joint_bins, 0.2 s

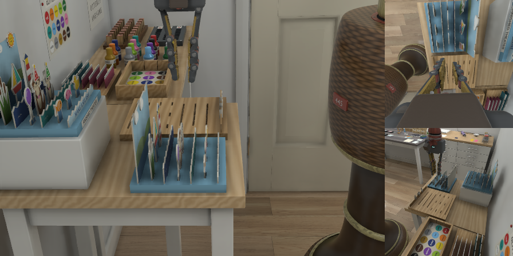R joints -7 17 31 90 0 42 -65, 599 71 958, 0 0 -100, 95 -31 0, 19. Torso joints 250. Camera 808 943 1261, -22 -87 -43, -96 26 -4

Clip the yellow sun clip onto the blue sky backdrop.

137 116 137 146 129 113 119 37 128
